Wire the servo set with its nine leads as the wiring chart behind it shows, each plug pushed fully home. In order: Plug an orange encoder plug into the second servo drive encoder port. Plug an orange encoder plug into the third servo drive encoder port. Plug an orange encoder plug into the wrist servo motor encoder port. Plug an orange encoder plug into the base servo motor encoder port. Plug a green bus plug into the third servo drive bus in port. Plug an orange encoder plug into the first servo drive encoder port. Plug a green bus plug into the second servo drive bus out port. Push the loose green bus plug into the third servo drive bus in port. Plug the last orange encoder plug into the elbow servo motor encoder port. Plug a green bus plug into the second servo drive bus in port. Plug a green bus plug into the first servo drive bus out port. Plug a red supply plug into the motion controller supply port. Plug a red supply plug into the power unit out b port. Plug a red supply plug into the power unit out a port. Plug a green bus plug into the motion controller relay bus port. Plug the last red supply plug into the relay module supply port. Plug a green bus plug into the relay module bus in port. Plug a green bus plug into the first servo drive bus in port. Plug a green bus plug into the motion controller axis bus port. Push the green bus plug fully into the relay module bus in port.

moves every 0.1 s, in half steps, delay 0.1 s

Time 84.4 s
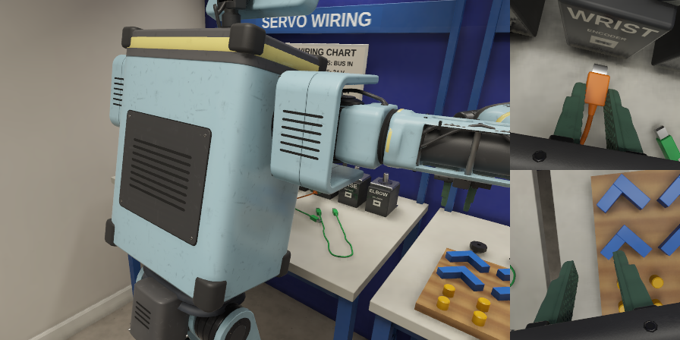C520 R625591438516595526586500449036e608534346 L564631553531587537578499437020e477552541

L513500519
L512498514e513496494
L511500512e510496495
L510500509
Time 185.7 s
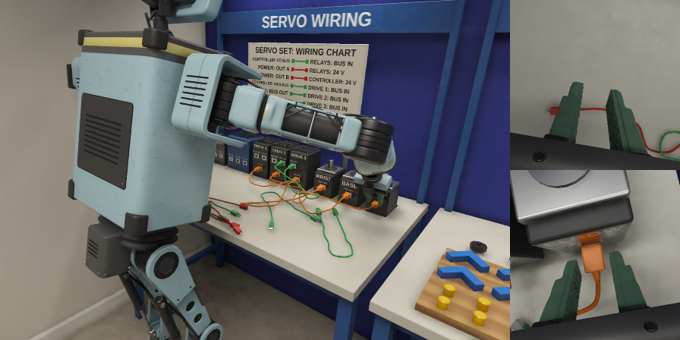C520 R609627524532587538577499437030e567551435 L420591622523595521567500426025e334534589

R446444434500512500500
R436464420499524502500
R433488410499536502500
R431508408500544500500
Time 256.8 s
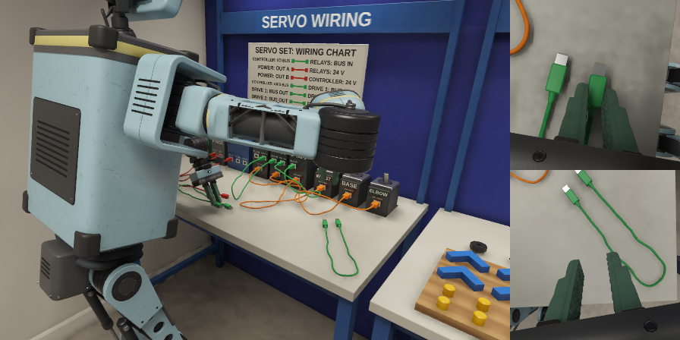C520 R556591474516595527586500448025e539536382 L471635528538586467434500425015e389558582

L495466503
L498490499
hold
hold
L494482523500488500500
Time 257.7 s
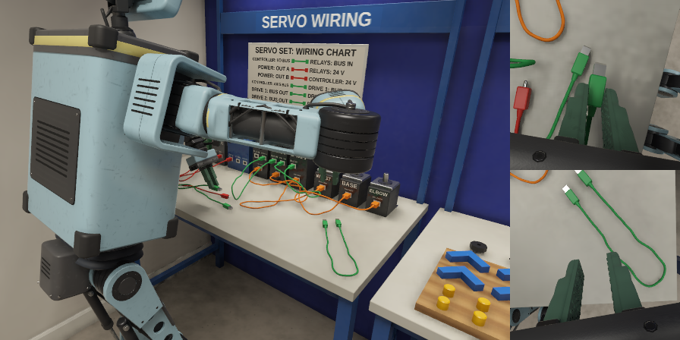C520 R556591474516595527586500448025e539536382 L467621538543587474447500415015e378550586

L474434599502452501500e431458505
L480448605502448501500e442466502
L488466612500442500500e458480499
L499492613500438500500e482496498
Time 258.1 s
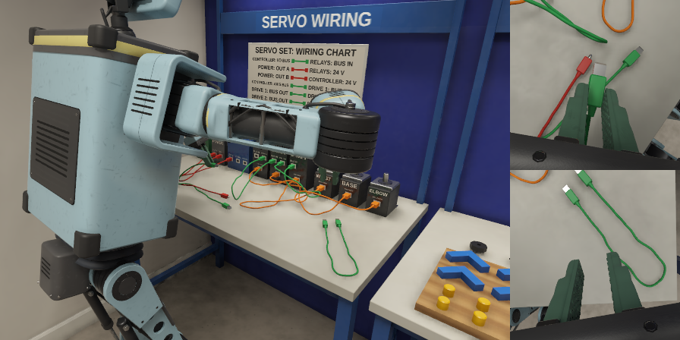C520 R556591474516595527586500448025e539536382 L462607560549587491482500402015e363541587

L511508613502438501500
L517526609502440501500
L519534609502440501500
L521536608500438500500
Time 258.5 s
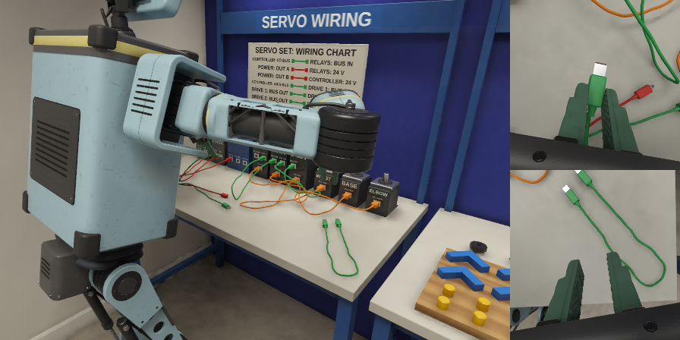C520 R556591474516595527586500448025e539536382 L463608585548587514528500404015e362542587

L521538608500440500500e553520499
L522542600502446501500e558520496
L525544590502456501500e561526493
L529548573502472501500e560530490
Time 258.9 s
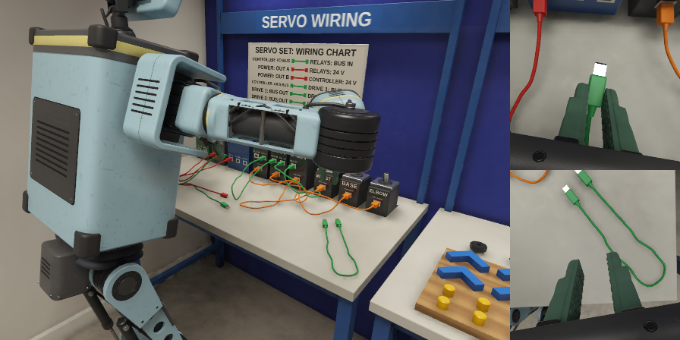C520 R556591474516595527586500448025e539536382 L468616608537587533567499426015e373547587

L531550554502486501500e554528488
L529546539e549526487
L525538527e540522488
L517522514
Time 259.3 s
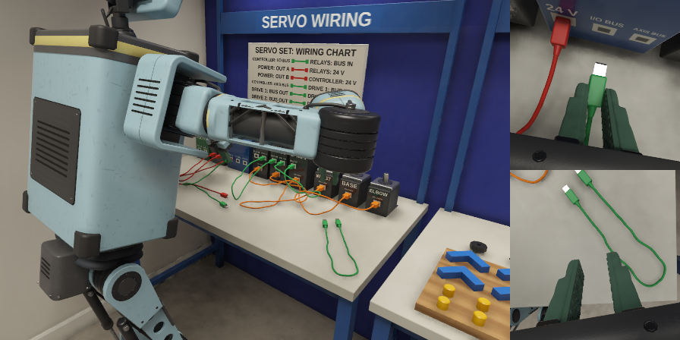C520 R556591474516595527586500448025e539536382 L473627621531587538577500437015e385553584

hold
hold
hold
L504502512501500498500
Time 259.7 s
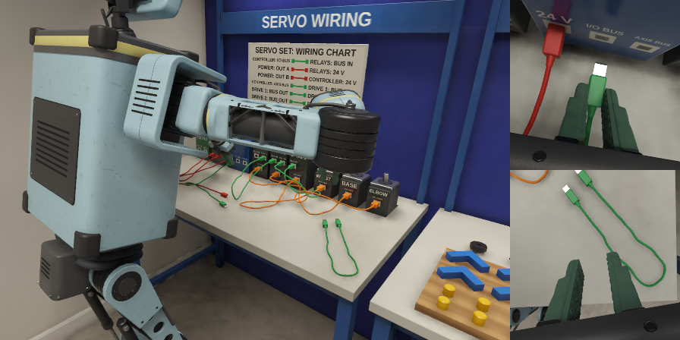C520 R556591474516595527586500448025e539536382 L475629623532587538577500436015e388555583

L509502524
L511502523
L511500516
L511500512
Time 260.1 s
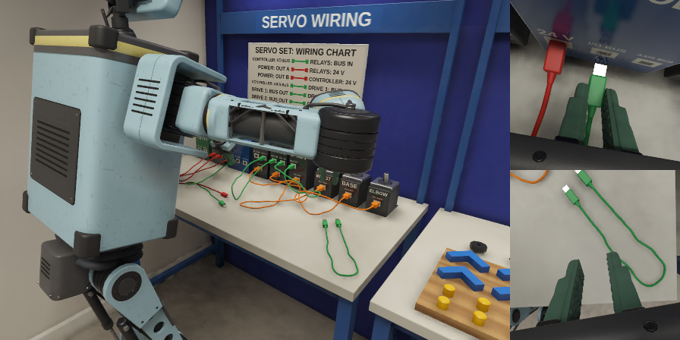C520 R556591474516595527586500448025e539536382 L477630627532587538577499436015e390556582

L511498512
L512498514
L513500517
L515500520
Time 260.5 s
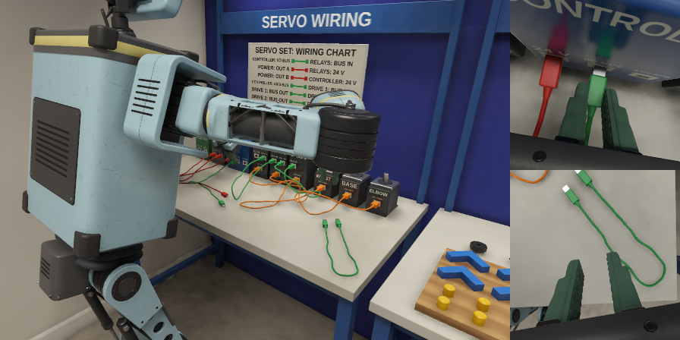C520 R556591474516595527586500448025e539536382 L480630630532587538577499436015e394556581

L515500520
L513500519
L508500513
L504500508
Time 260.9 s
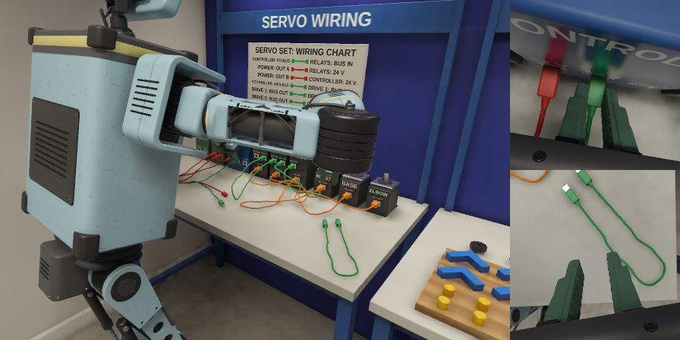C520 R556591474516595527586500448025e539536382 L481630631531587537577499436015e398557580

L498500499
L498500499
L498500499
hold
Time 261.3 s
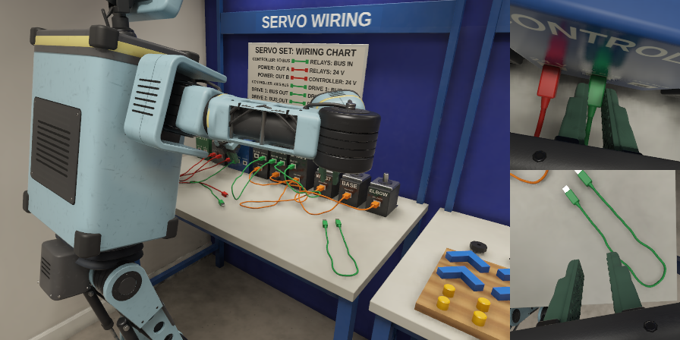C520 R556591474516595527586500448025e539536382 L481630631532587538577499436015e396557581

hold
L498500499500498500515
L498500499500500500510
hold
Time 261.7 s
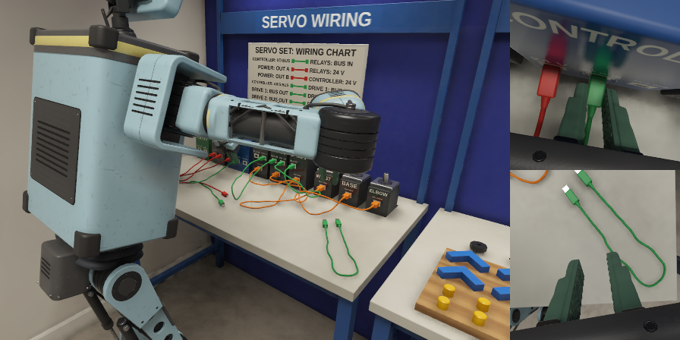C520 R556591474516595527586500448025e539536382 L481630631532587538577499437023e396557580

hold
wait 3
L501498498e497514495
Le494526492
L500500500e495532490
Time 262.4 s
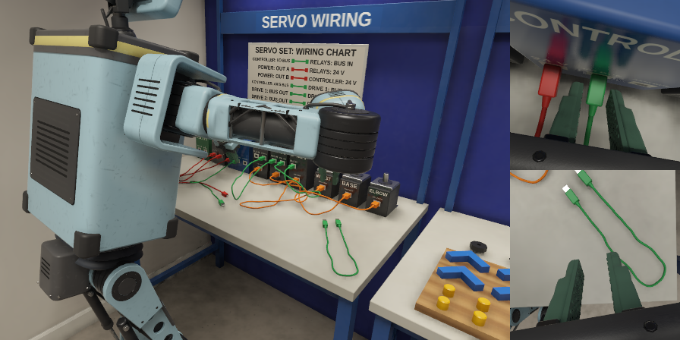C520 R556591474516595527586500448025e539536382 L481629631532587538577499436025e395558580

Le497532491
Le497532489
Le500530487
Le501530485
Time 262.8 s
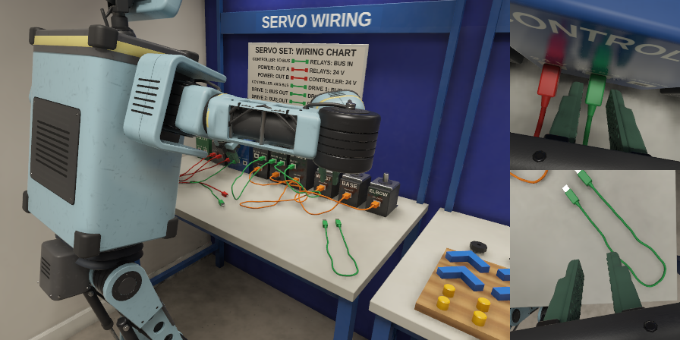C520 R556591474516595527586500448025e539536382 L481629631532587538577499436025e395565578

L502500501e502530486
Le503530484
Le506530483
Le506526481
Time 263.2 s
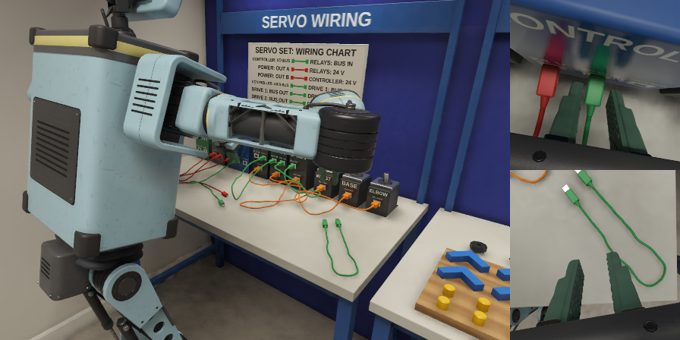C520 R556591474516595527586500448025e539536382 L481630631532587538577499436025e395572575

L500500500e509526480
Le509526480
Le508524482
hold
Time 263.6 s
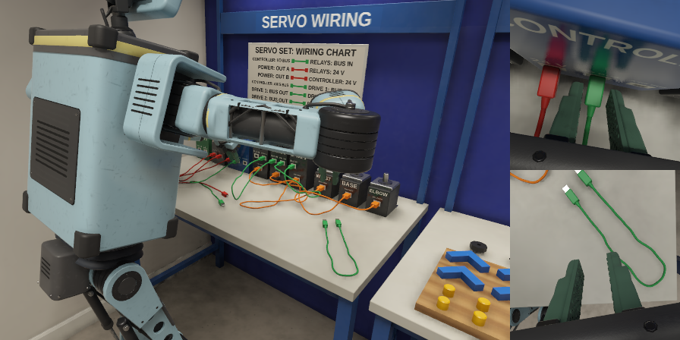C520 R556591474516595527586500448025e539536382 L481629631532587538577499436025e397577570

hold
hold
hold
L494478492
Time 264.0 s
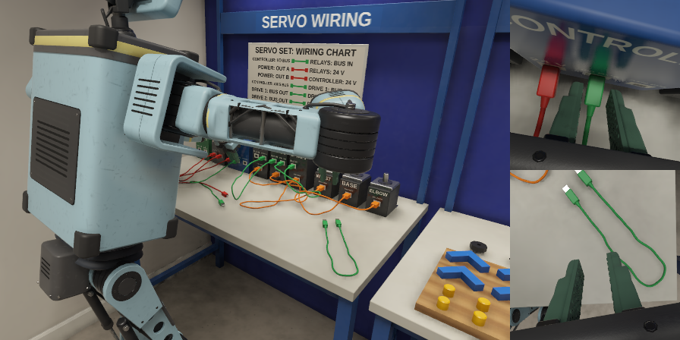C520 R556591474516595527586500448025e539536382 L481630631532587538577499436025e397579569

L485454480
L468444462
L452446442
L443444429
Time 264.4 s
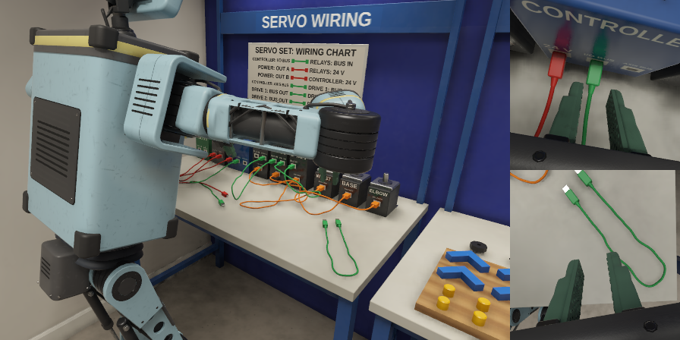C520 R556591474516595527586500448025e539536382 L476620625532587538577499436025e390580571

L440442426
L448450434
L461464451
L480480472
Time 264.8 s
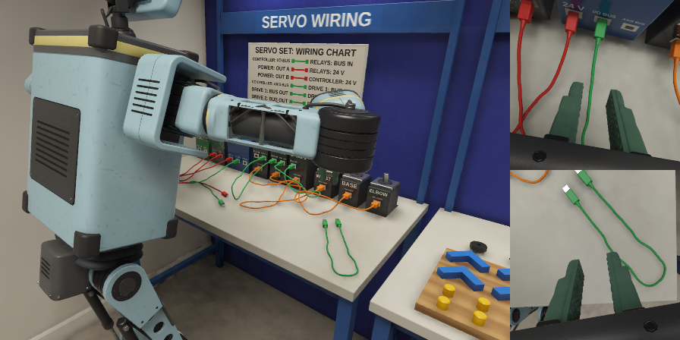C520 R556591474516595527586500448025e539536382 L464608611532586539577499436025e375583571

hold
hold
L500502500
L500500500500500500500
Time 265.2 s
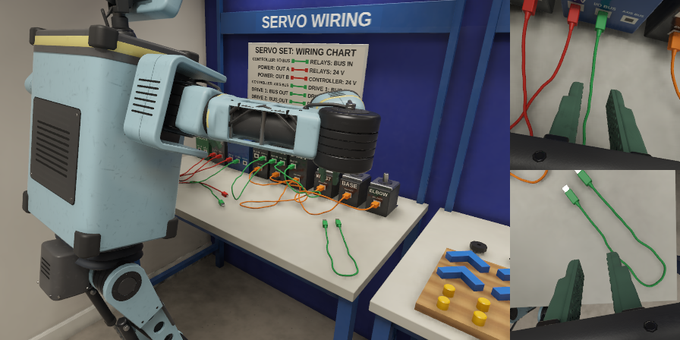C520 R556591474516595527586500448025e539536382 L462606609532587538577499436025e373584571

B501501500
B506506500
L500502500 B512513500
B519520500
B524526500
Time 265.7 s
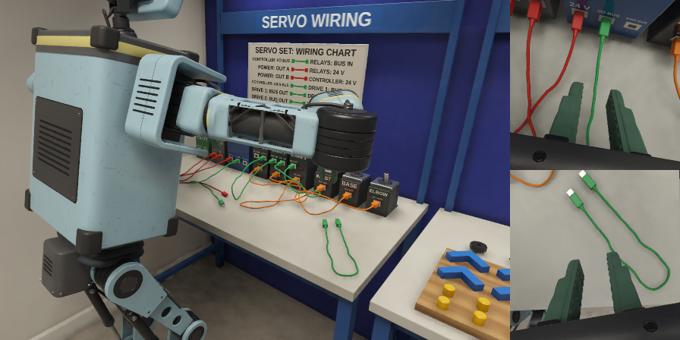C520 R556591478516595527586500448025e539536385 L462606613532586539577500436025e372584575

B528530500
B530532500
B531532500
B529530500
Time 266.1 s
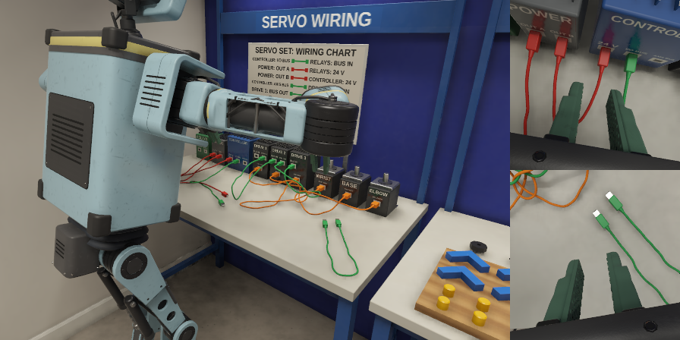C520 R553591497516595527586500448025e537536403 L459606632532587538577499436025e370584592

B525527499
B520522499
B515515500
B508508501
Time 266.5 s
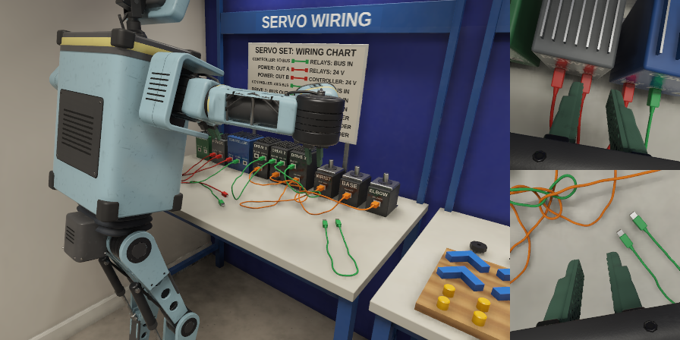C520 R551591513516595527586500448025e535536419 L457607647532587538577499436025e368584609

hold
hold
hold
hold
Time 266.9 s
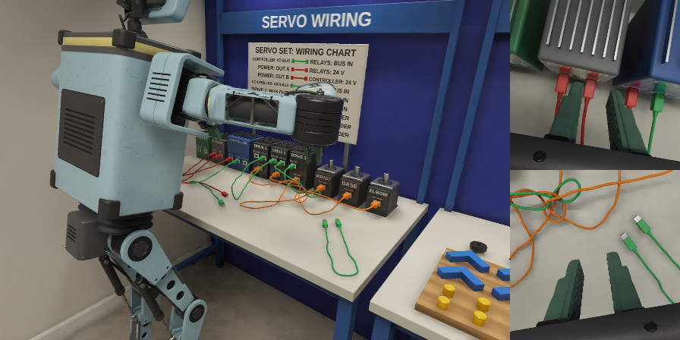C520 R551591514516595527586500448025e534536422 L457606648532587538577499436025e368584611

hold
hold
hold
hold
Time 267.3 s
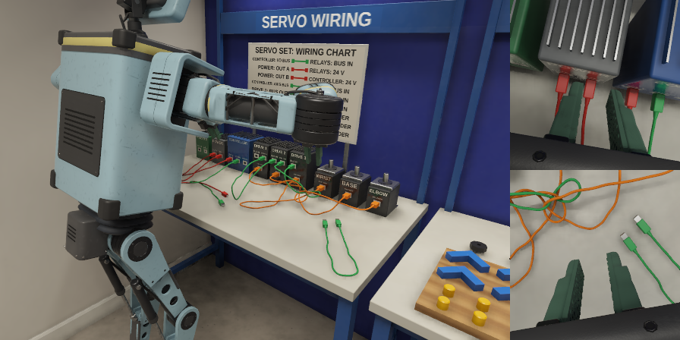C520 R551591514516595527586500448025e534536422 L457607648532587538577499436025e368584611

L505504478500514500509
L511508455500530500500
L516512434500542500500
L518514420500552500500
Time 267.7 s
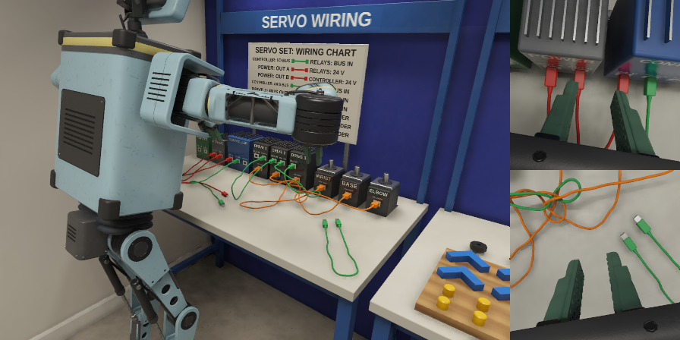C520 R551591514516595527586500448025e534536422 L459608642538587533567500426034e366584611

L519516411500558500500
L520516408500560500500
L518516407498560499500
L516518406497560501500
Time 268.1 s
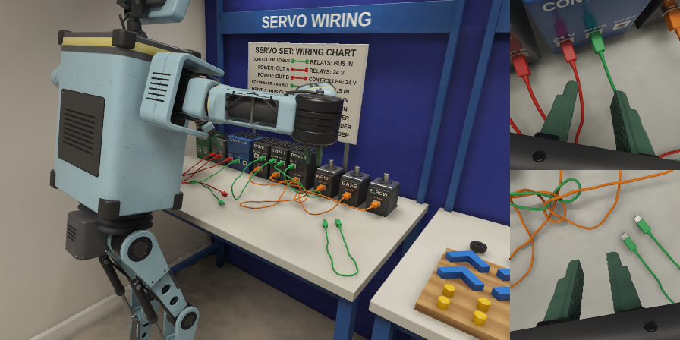C520 R551591514516595527586500448025e534536422 L463611622548586515529500404034e363586610

L518516407499560502500
L517514409500558500500
L516516406498558499500
L514516406498560499500
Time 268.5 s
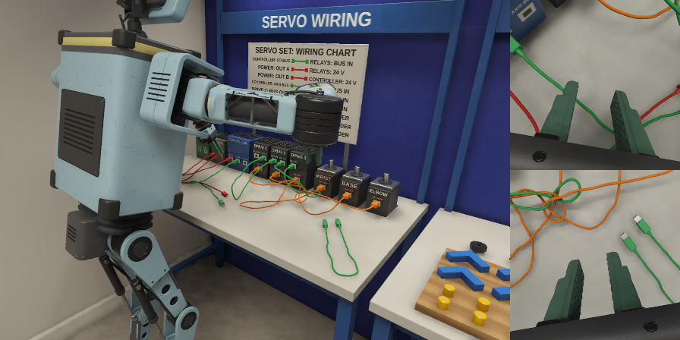C520 R551591514516595527586500448025e534536422 L467615602549587492484500401034e365587609

L513516410500560500500
L513516410500560500500
L511516409500558500500
L510518411500558500500
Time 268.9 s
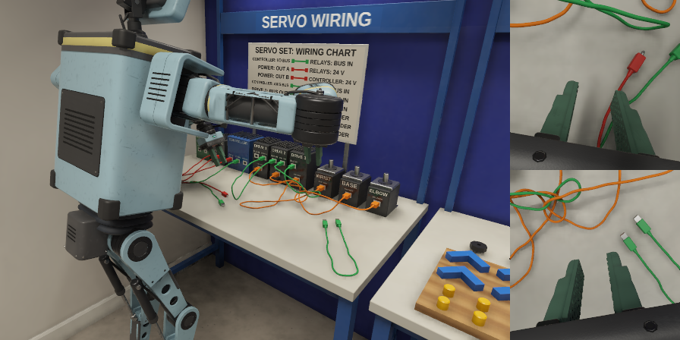C520 R551591514516595527586500448025e534536422 L470618581541587471442500419034e371588607

L510534423500550500500
L510550438498538499500
L507556460498520499500
L506548483500506500500
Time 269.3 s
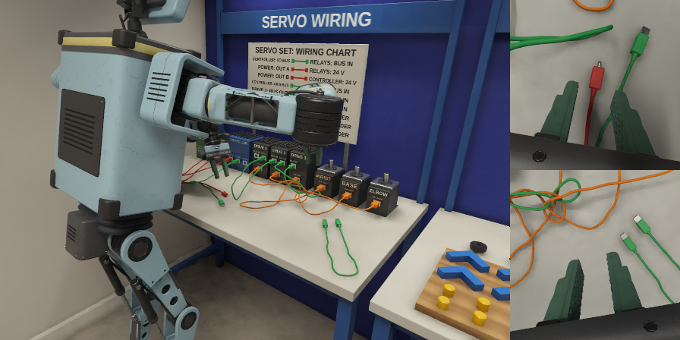C520 R551591514516595527586500448025e534536422 L472627566529586459418500443034e381590604

L502530494
hold
hold
hold
L504518495500496500500
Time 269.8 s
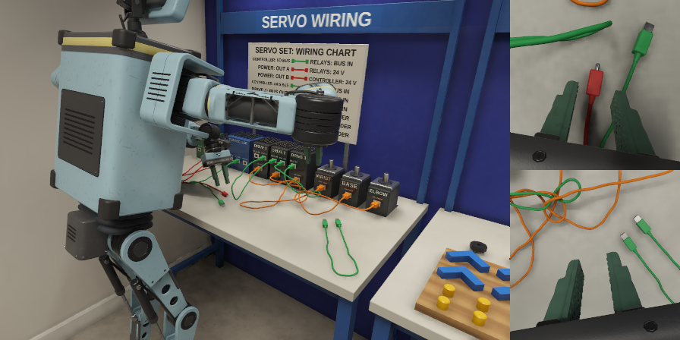C520 R551591514516595527586500448025e534536422 L473632564529587459417500443034e381593601

L506534489500492500500
L506538489
L504530493
L503520497
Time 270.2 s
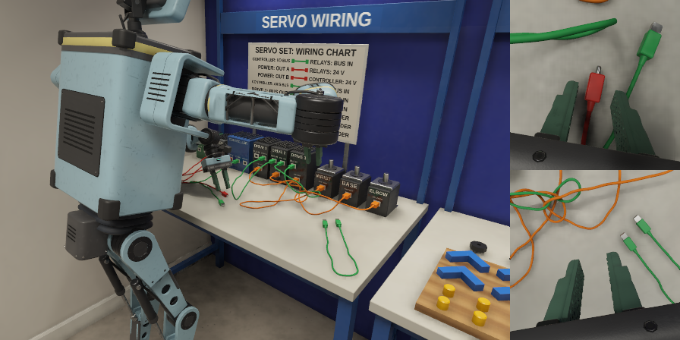C520 R551591514516595527586500448025e534536422 L474638563530587460420500441034e381595599

L503508499
L500502500
hold
L500500500500500500466
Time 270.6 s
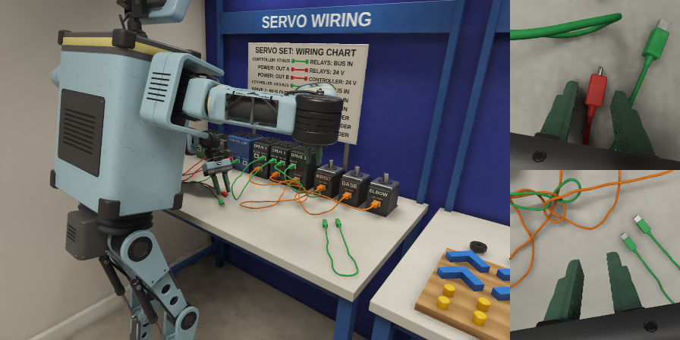C520 R551591514516595527586500448025e534536422 L474641562530587460420500441034e381596598

hold
hold
hold
L500496500
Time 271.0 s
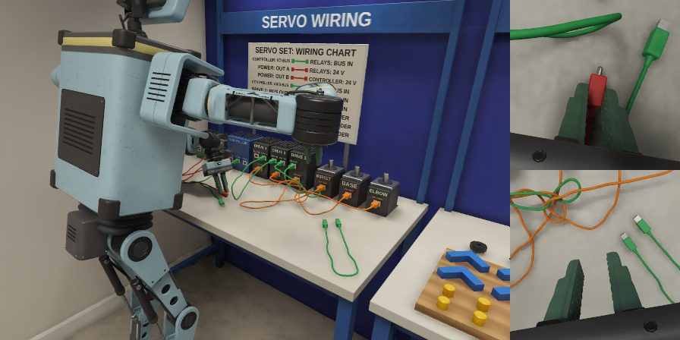C520 R551591514516595527586500448025e534536422 L474641562530587460420500441015e381596598

L499480502
L499460504
L496446505
L494446506
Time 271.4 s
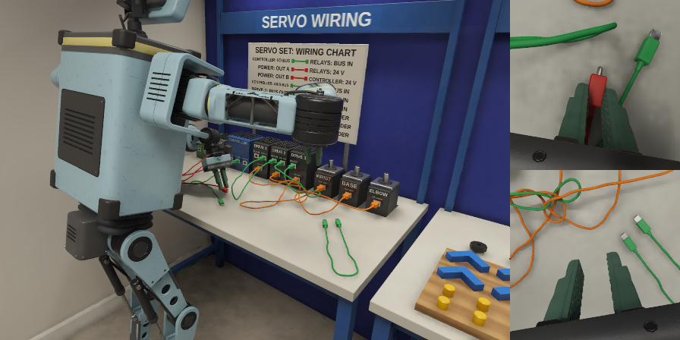C520 R551591514516595527586500448025e534536422 L474634563530586460420500441015e382595599

L496466505
hold
hold
hold
L498472506500496500500
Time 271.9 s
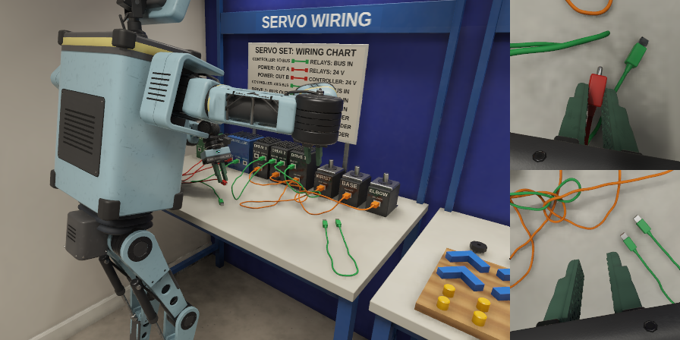C520 R551591514516595527586500448025e534536422 L473628563530587460420500441015e382592602

L492446518500488500500
L474454553499468502500
L454478588499448502500
L444492606500436500500
